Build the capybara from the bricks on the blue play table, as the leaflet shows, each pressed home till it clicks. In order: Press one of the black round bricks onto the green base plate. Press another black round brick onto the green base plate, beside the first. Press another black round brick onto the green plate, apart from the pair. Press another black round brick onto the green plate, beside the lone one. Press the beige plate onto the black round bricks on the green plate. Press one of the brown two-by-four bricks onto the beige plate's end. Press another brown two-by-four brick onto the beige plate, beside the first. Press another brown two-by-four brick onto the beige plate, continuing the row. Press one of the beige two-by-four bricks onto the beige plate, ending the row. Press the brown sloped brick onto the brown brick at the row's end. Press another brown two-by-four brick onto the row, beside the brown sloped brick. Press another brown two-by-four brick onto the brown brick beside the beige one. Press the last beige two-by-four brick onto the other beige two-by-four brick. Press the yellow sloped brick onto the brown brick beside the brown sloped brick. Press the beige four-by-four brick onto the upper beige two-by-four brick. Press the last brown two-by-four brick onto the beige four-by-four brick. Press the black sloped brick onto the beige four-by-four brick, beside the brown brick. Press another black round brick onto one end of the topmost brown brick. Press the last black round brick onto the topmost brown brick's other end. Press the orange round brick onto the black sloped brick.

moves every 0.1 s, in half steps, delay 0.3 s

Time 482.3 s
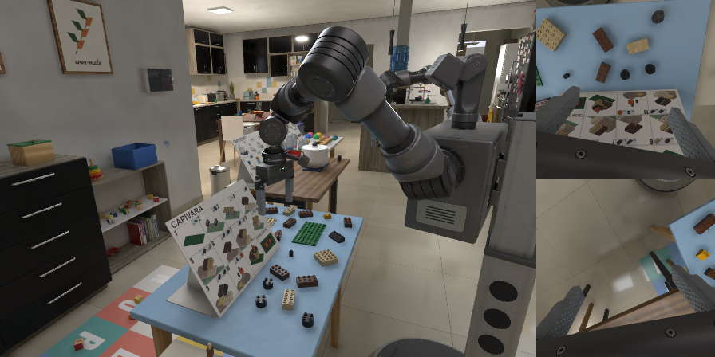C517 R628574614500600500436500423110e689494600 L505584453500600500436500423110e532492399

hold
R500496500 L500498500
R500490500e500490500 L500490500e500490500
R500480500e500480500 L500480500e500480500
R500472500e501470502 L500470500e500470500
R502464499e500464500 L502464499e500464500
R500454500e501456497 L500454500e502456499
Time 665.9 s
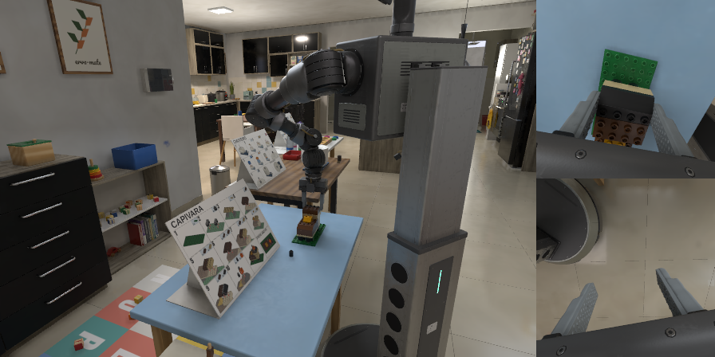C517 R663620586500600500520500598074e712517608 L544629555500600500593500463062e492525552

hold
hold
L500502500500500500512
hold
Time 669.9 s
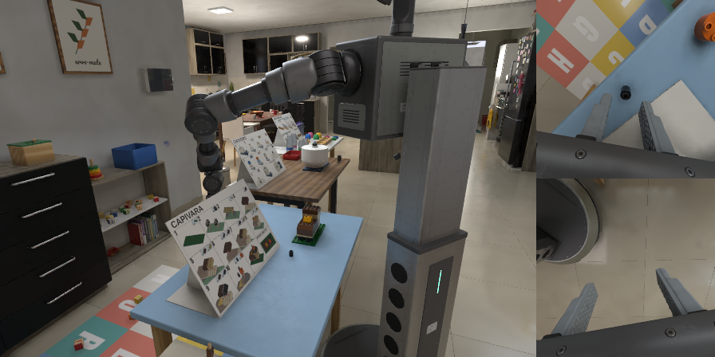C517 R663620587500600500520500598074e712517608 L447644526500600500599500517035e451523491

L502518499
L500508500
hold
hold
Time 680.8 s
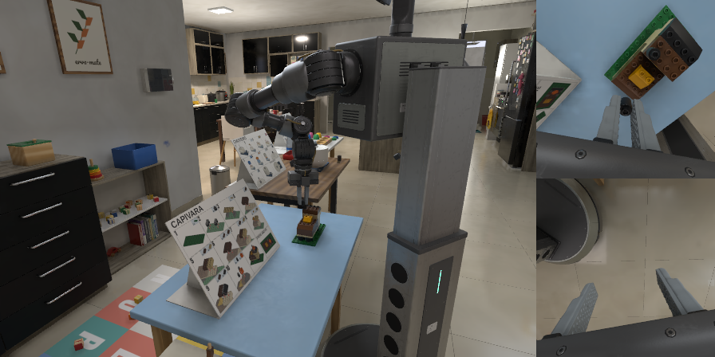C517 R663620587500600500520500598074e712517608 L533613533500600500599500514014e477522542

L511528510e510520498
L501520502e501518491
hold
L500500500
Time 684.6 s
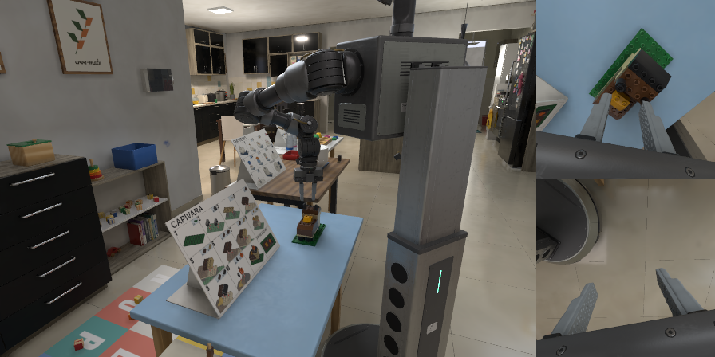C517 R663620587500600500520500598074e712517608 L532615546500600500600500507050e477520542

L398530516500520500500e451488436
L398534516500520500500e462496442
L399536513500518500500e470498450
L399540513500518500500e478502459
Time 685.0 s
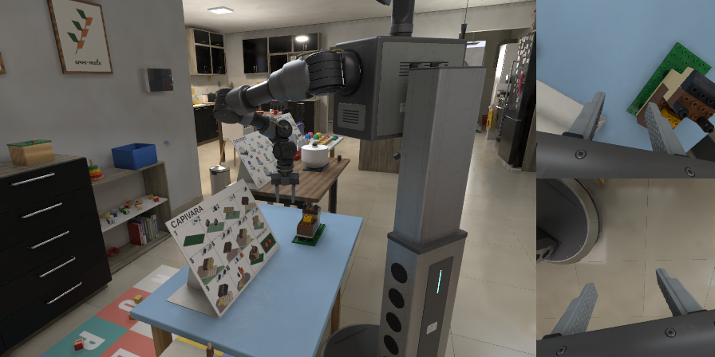C517 R663620587500600500520500598074e712517608 L509620550500600500600500492051e463517527

L401540512502520499500e485504470
L401540512503520501500
L401538512501518502500
L404534511500518500500
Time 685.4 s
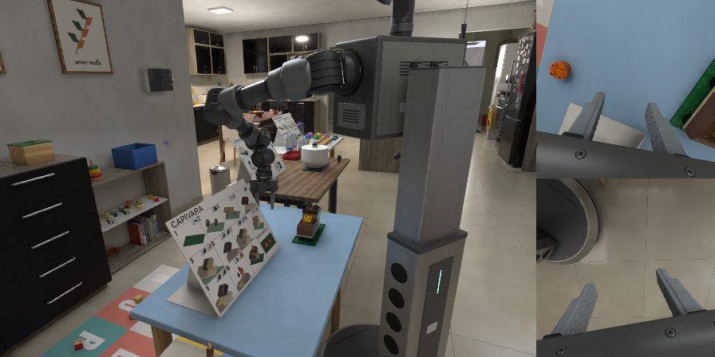C517 R663620587500600500520500598074e712517608 L490628553500600499598499480051e459518520

L414528509500516500500
L437526505501512502500e503520492
L464526502e506528493
L483518501501502502500
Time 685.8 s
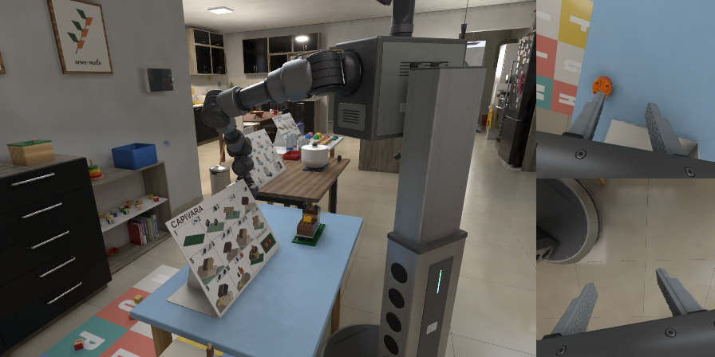C517 R663620587500600500520500598074e712517608 L468636555501600499594499466051e458520516

hold
L501500502
hold
L500502500
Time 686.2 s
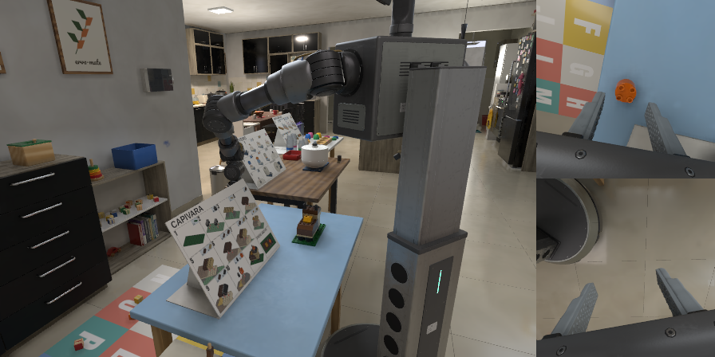C517 R663620587500600500520500598074e712517608 L463640556500600500593500463051e459524516

L500518500
L502538499
L502546499499502498500
L500542500
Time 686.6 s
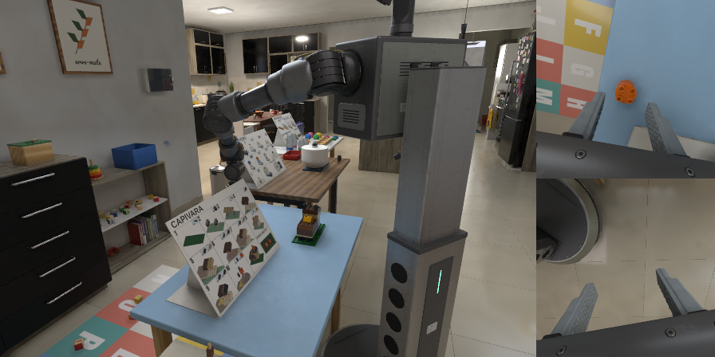C517 R663620587500600500520500598074e712517608 L463641556500600500593500463051e459525516

L500532500502500499500
L502520499
L498508501
hold
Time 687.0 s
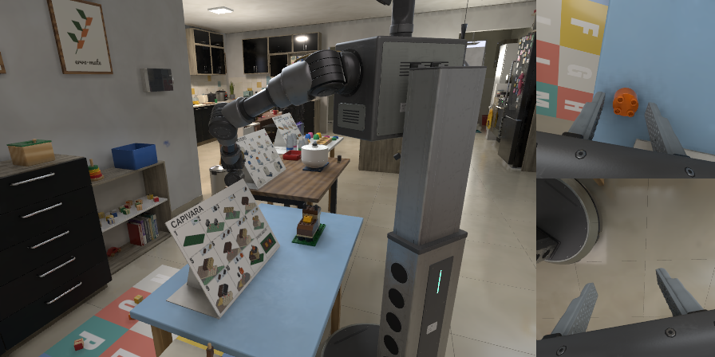C517 R663620587500600500520500598074e712517608 L463650556501600500593499462051e463531518

hold
L500500500500500500460
L500500500500500500460
L500500500500500500460
L501500497500500500460
L499500498500500500468
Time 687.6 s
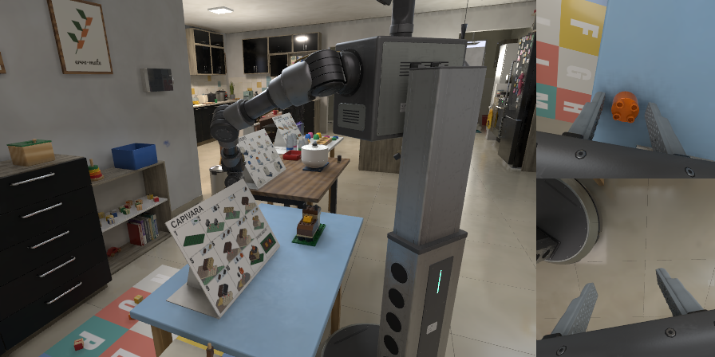C517 R663620587500600500520500598074e712517608 L463651556501600500593500463051e464532518

L500500500
L500498500
L500480500
L500456500
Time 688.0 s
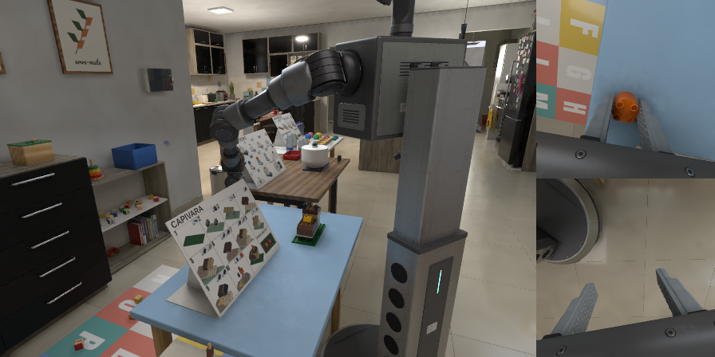C517 R663620587500600500520500598074e712517608 L463651556501600500593500463030e464532518

L517438499
L540434498
L562432497
L579428496
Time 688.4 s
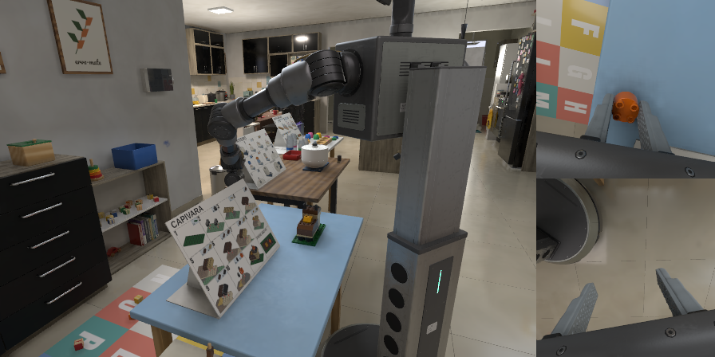C517 R663620587500600500520500598074e712517608 L463647556500600500593500462030e461529517

L590430496
L593436495
L598446495e511476535
L603454497
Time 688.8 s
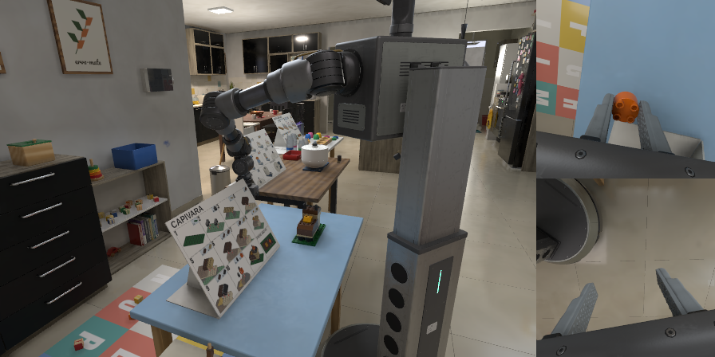C517 R663620587500600500520500598074e712517608 L477630555500600501593500463030e456518515

L611468496498500501500
L615482494
L615486494
L613480495
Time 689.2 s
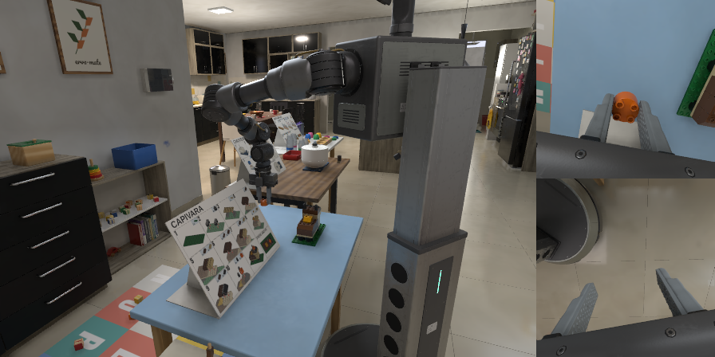C517 R663620587500600500520500598074e712517608 L498619554500600501593500463030e460515523

L611478494
L609482495
L597488493e576508570
L578496495
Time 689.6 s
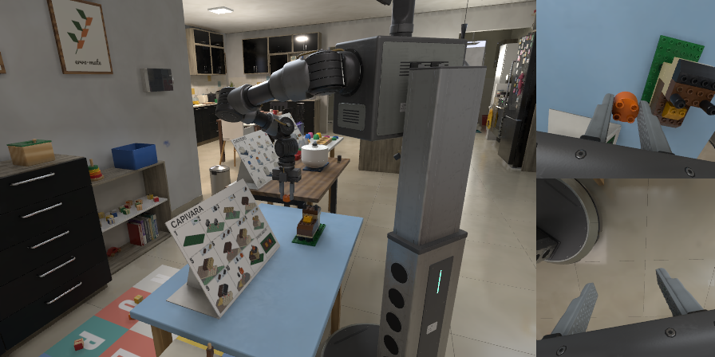C517 R663620587500600500520500598074e712517608 L522615553500600500593500463030e473518538

L549512496
L519528498
L504524498
hold
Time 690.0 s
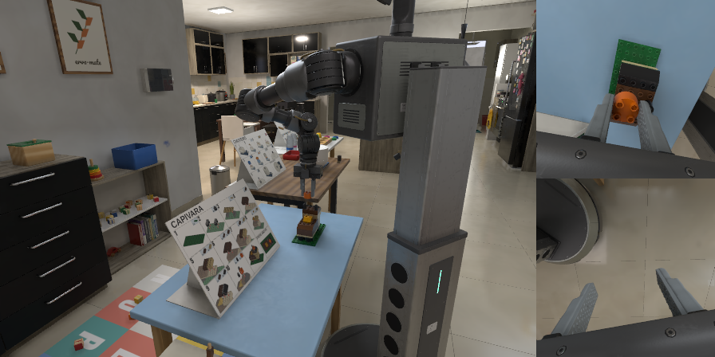C517 R663620587500600500520500598074e712517608 L540613551500600500593500463030e484520549

hold
hold
hold
hold
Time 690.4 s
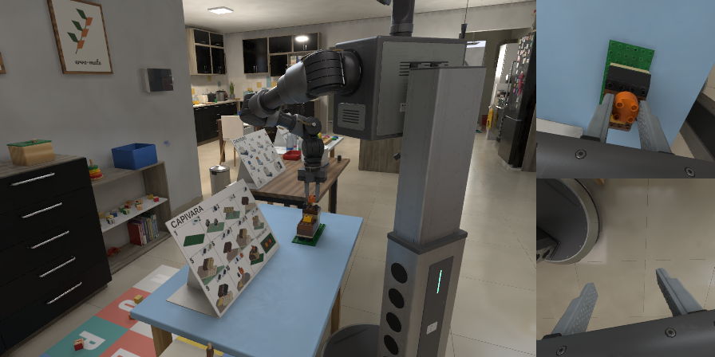C517 R663620587500600500520500598074e712517608 L542617551500600500593500463030e487524549

L498512501
L499524503
L501526502
L500522500
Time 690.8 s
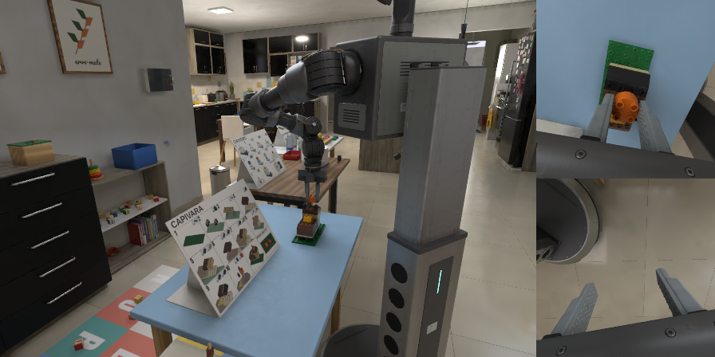C517 R663620587500600500520500598074e712517608 L542617551500600500593500463030e487524549

L500516500
L500512500
L500510500
L499510498
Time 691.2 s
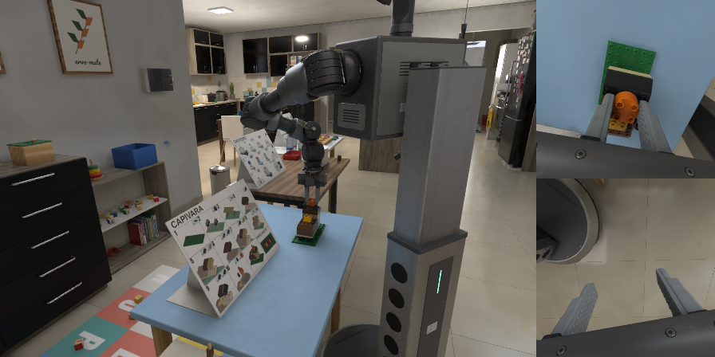C517 R663620587500600500520500598074e712517608 L542622551500600500593500463030e487528548

L499514498
L499516498
L499514498
hold
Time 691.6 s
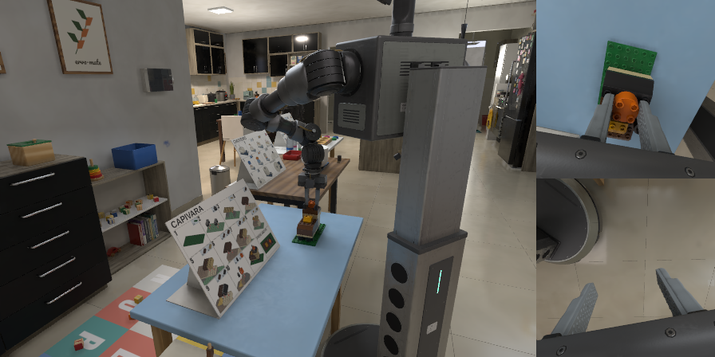C517 R663620587500600500520500598074e712517608 L542624552500600500593500463030e487529547

L499510498
L499504498
hold
hold
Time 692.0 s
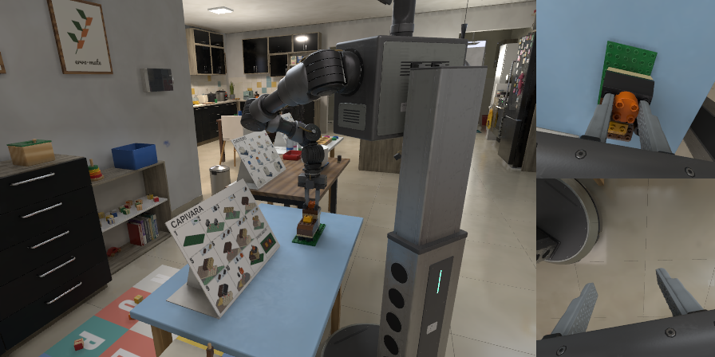C517 R663620587500600500520500598074e712517608 L542624552500600500593500463030e487529547

hold
L500500500
hold
hold
hold
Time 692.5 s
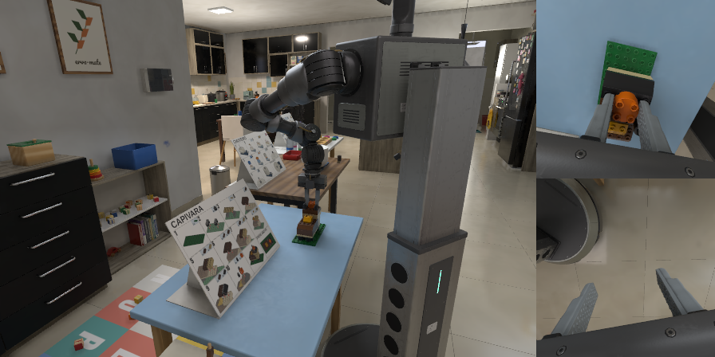C517 R663620587500600500520500598074e712517608 L542624552500600500593500463030e487529547

L500500500500500500512
hold
hold
hold
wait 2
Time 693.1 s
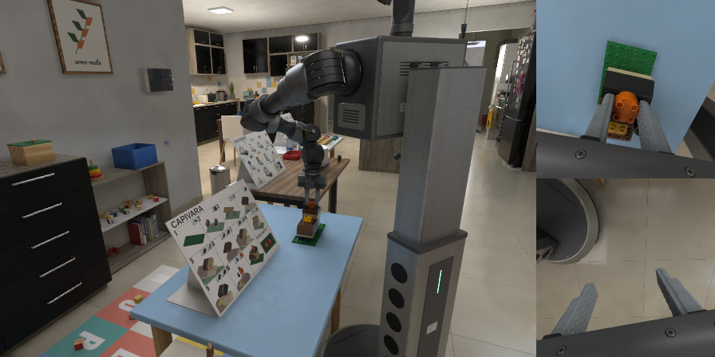C517 R663620587500600500520500598074e712517608 L542624552500600500593500463040e487529547

L499490498
L500468500
L508448508
L525442522e526446539
L540440537500500500540e545428555
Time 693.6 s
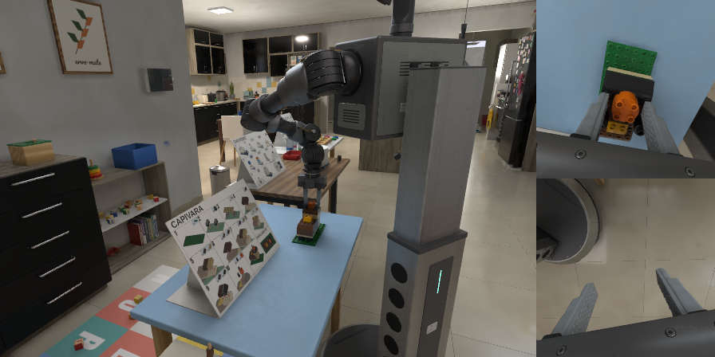C517 R663620587500600500520500598074e712517608 L542622551500600500593500463042e487527548

L552438550500500500540e559428555
L558434553500500500540e563432549
L553438547498500501530e559430542
L543448538e548436531
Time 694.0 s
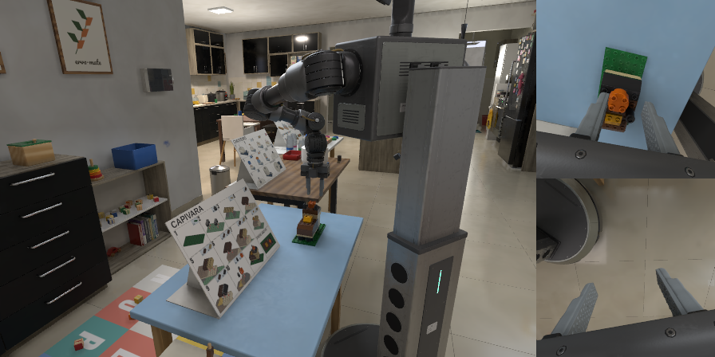C517 R663620587500600500520500598074e712517608 L548610557500600501593500463053e495513558

L529472527
L516492517
L506500508
hold
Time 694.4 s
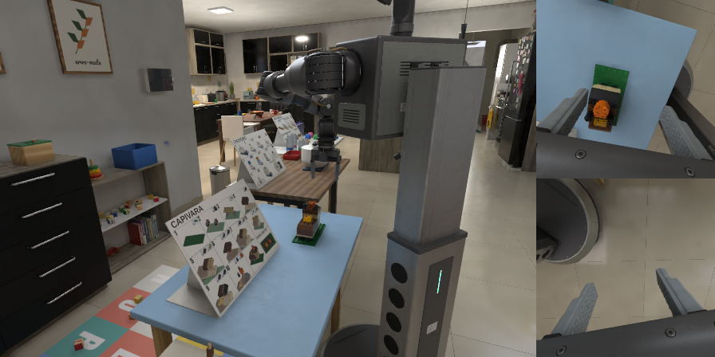C517 R663620587500600500520500598074e712517608 L559598567500600500593500463090e506502564

hold
hold
hold
hold
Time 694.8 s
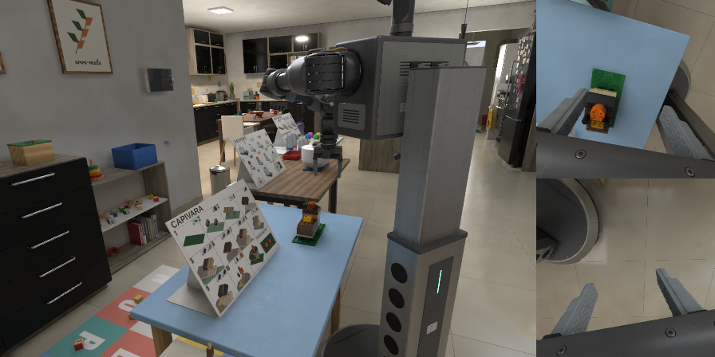C517 R663620587500600500520500598074e712517608 L560598568500600500593500463090e507502564

hold
hold
hold
hold
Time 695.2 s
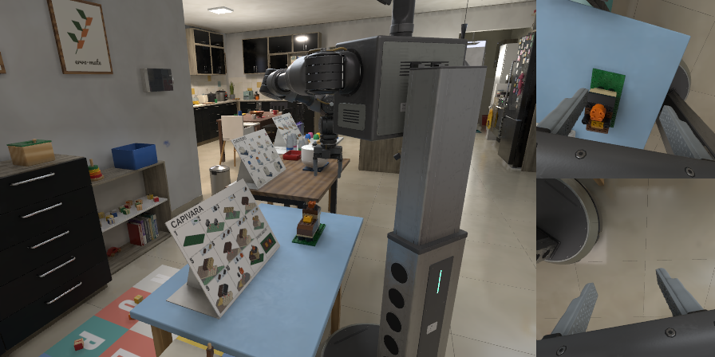C517 R663620587500600500520500598074e712517608 L560598568500600500593500463090e506502564

hold
hold
hold
hold
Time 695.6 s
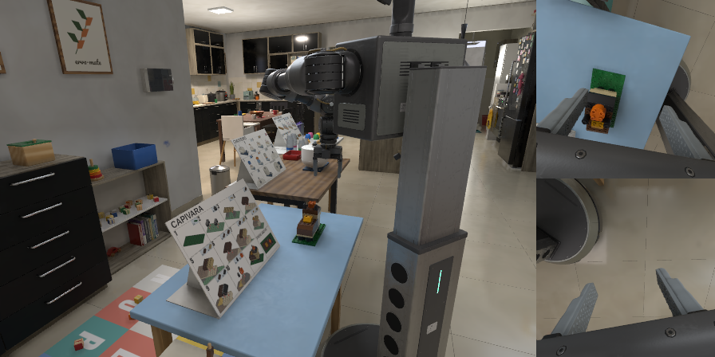C517 R663620587500600500520500598074e712517608 L560598568500600500593500463090e506502564

done
